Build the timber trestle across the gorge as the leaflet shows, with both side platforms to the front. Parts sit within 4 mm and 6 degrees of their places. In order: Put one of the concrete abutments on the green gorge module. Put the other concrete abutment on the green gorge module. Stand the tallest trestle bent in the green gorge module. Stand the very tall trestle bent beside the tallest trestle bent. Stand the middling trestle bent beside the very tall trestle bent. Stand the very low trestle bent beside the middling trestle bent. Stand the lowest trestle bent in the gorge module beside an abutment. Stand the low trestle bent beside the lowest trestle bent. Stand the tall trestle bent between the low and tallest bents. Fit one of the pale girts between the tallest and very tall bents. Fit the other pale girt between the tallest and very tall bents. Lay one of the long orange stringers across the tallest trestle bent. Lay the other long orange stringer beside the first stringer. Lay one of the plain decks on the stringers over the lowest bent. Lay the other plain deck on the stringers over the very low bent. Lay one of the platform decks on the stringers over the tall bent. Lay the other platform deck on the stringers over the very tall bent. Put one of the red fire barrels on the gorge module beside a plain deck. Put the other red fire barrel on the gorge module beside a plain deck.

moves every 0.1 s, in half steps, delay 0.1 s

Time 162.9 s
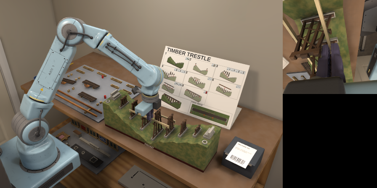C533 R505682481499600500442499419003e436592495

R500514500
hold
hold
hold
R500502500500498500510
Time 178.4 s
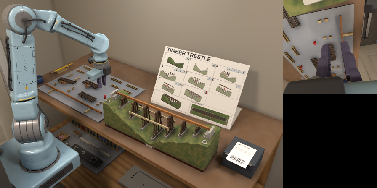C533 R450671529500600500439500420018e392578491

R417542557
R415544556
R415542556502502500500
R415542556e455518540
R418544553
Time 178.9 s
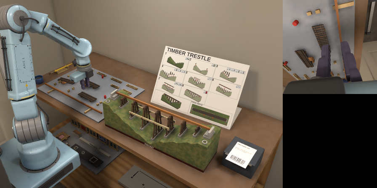C533 R427683545500600500438500422018e383580498

R417546555
R420546553500502500500
R425546550
R432544545
R453536531
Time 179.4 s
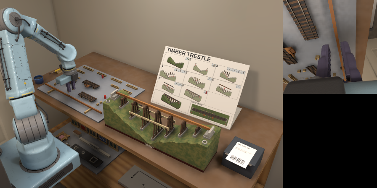C533 R405695559501600500437500422018e370587511

R472528519
R488514508
hold
hold
hold
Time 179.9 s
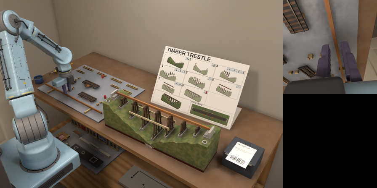C533 R400700562501600500437500422018e366591516

R503508495
R504516491
R504522491
R504524493
R503518496
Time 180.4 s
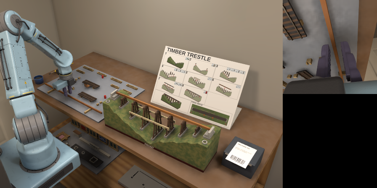C533 R401704560500600500437500422018e367592517

R500510500
R498504498
R497504495
hold
hold
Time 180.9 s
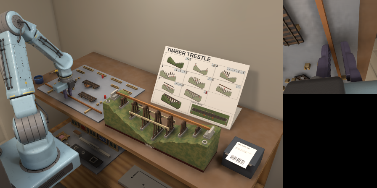C533 R400706560500600500437500422018e367593519

R500500500500500502482
hold
hold
hold
hold
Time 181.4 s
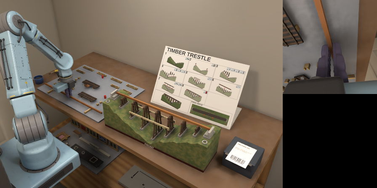C533 R400706560500600500437500422005e368593519

hold
hold
hold
R500480500
R502456500
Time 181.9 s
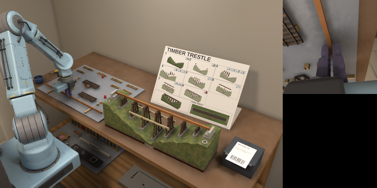C533 R400706560500600500437500422005e368593519

R505430497
R507410495
R515400489500500498500
R524398482
R535404477
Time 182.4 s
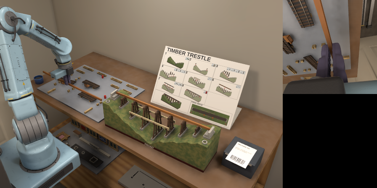C533 R403684558500600500437500422005e369584504

R547412469498498500500e536472432
R557422459
R567430452
R576444448
R581456445
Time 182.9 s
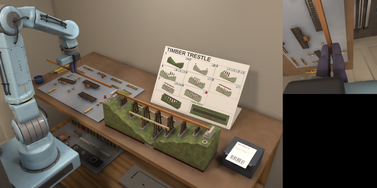C533 R417662548500600500438500421005e381576484

R583468441500498498500
R586478440
R584486439
R586490440498500500500
R588496438
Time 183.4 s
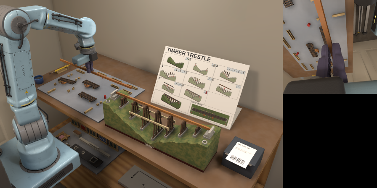C533 R440655531500600500439500421005e393574472

R585502442e492504541
R581504443498498498500e495508556
R579506445e503510564
R578508446e518514563
R576512448e532516555
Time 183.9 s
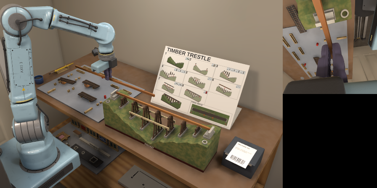C533 R463655515500600499440500420005e392576483

R576512446500498500500e543518548
R581512443
R581514443
R583514441
R584516437
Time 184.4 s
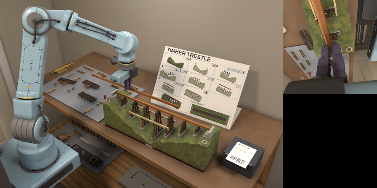C533 R485659501500600500441500419005e406581496

R586518436498498500500
R581520441
R572522449
R557524461500500498500
R531524478
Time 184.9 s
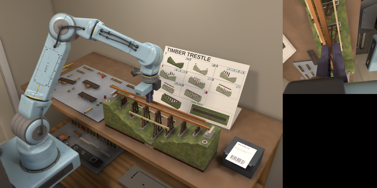C533 R507664485500600499442499419005e428590500

R512522490
R502512498
hold
hold
hold
R500508500
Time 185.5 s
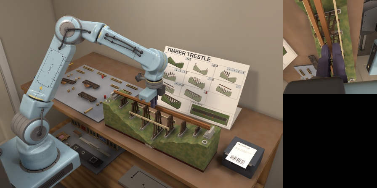C533 R509668483501600499442500419005e433592500

R500516500
R500514500
R500508502
R497502504
R495502503
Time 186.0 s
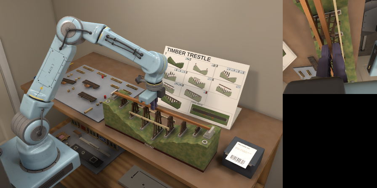C533 R509671483501600499442500419005e434593501

hold
R500502500502500500500
R502504500502500502500
R500506500502500502500
R500508500
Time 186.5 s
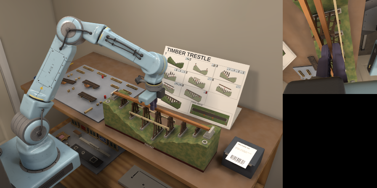C533 R509671484500600500441500419005e434593501

R500508498
R502508498
R500506500
R500506500
R502504502
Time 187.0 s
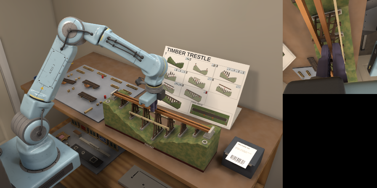C533 R509673483500600500442500419005e435594501

hold
R500502500
R500500498500500500500
R500500500
hold
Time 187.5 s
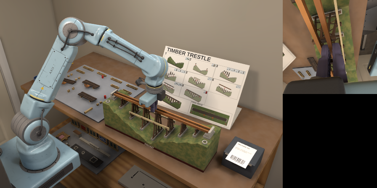C533 R509674484499600500442500419005e436594501

R500500500500500500510
R500500500500500500509
hold
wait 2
R500498500
R500494500
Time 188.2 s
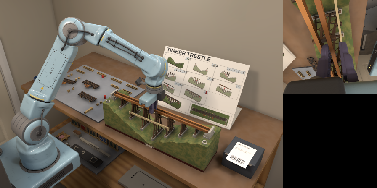C533 R509674484499600500442500419015e436594501

R500488500
R500484500e497498504
R500482500
R500482500
R500486498
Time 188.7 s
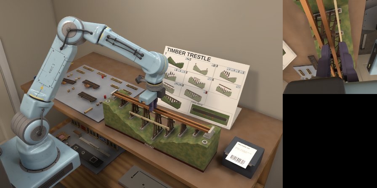C533 R509670484499600500442500419015e435593501

hold
hold
hold
R489496524500500500528
R477492552
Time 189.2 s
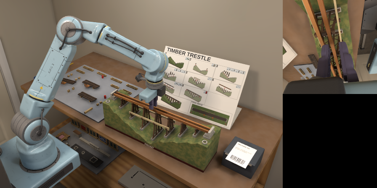C533 R509669484499600500441500419015e434593501

R466486577
R462486588500498500500
R456490597
R455492599500498500500
R457494600e454504534
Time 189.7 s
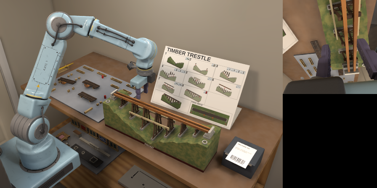C533 R499666507499600500442500418043e423590506

R458500598e460508537
R457508600500498500500e462510537
R456514597
R459524594
R461534590500498500500
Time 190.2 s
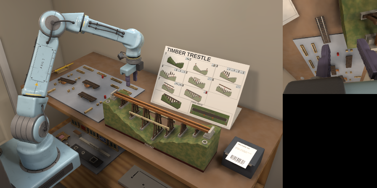C533 R487667534500600500443500418043e412592516

R465552583
R466568575
R474582558500498500500
R481592543
R488596528e505546546
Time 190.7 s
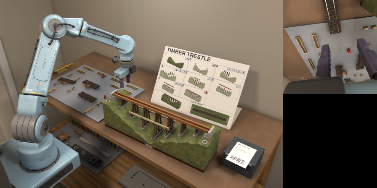C533 R478685553500600499445499417043e407601528

R493588517e508544540
R496566507500498500500e509532526
R500540500e509518514
R500520500e505508507
Re502502502
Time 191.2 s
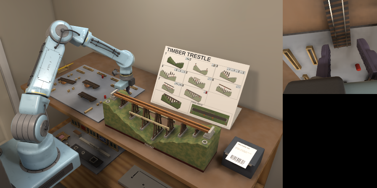C533 R477703556500600499445499416043e410610537

hold
hold
R500508498502500500500
R500516498
R500520498
R498520498500500498500
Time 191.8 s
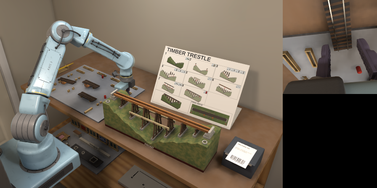C533 R477705556500600500445500416043e410611538

R498516498
R498512498
R498508498
R497504495
hold
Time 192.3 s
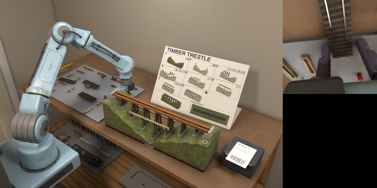C533 R477709556501600500445501416043e411612539

hold
hold
R500500500500500500483
hold
hold
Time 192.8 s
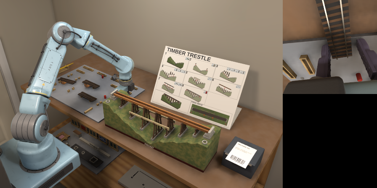C533 R476709555501600500445501416040e411612539

hold
hold
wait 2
R500500500500500500490
hold
hold
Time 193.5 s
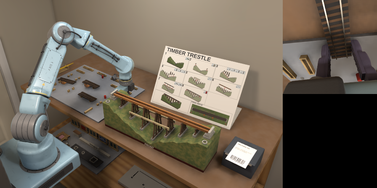C533 R476709555501600500445501416033e411612539

hold
hold
R500482500
R500458500
R500428500
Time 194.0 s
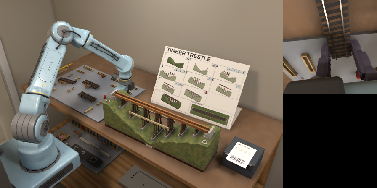C533 R476705555501600500445501416033e410610537

R500408500
R503398495
R511396486498502500500e484464466
R522404472498502498500
R533414458496500497500
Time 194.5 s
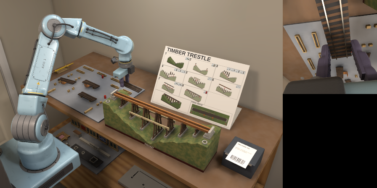C533 R478680553501600500445500417033e406601530

R545432438
R555448428498502498500
R561462421498502498500
R562474417498502498500
R561484419498502498500
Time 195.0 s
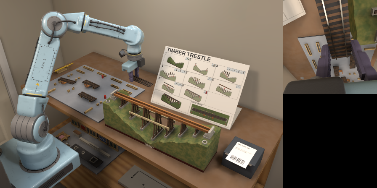C533 R492665535503600498444500417033e412594519

R564486415496500497500
R565490413496500497500
R567494413e551510482
R565498413498502498500
R564500417497502495500
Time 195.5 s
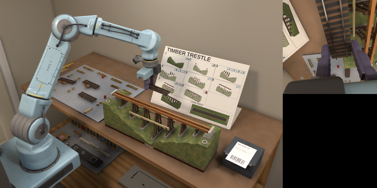C533 R509662512505600496443500418033e426595512

R565500413
R565502413498500498500
R567504413498502498500
R564504415499502496500
R562506415
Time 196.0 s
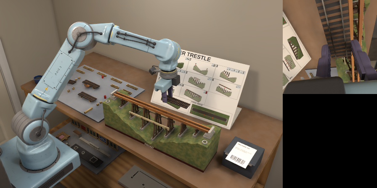C533 R527663488507600494442499418033e442600504

R562508417498500498500
R556512426496502497500
R545516438
R528520461e529526486
R514524482
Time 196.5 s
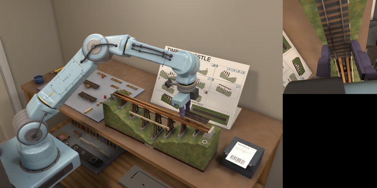C533 R542666468509599493442499419033e458608493

hold
R500506500
R500500500
hold
R500500500
R500508500
